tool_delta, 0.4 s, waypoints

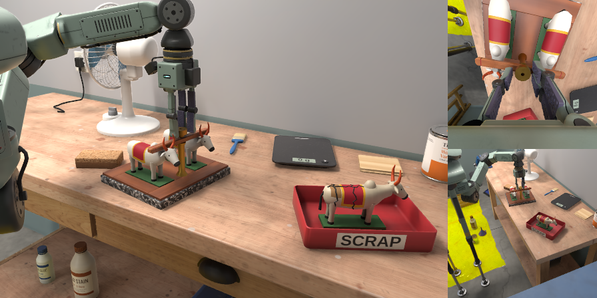R -94 273 836, 1 100 0, 48 0 88, 37. Base. Camera 417, 1 36 93, 100 -2 0

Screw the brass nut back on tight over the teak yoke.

R499499500500500514483 B500500500
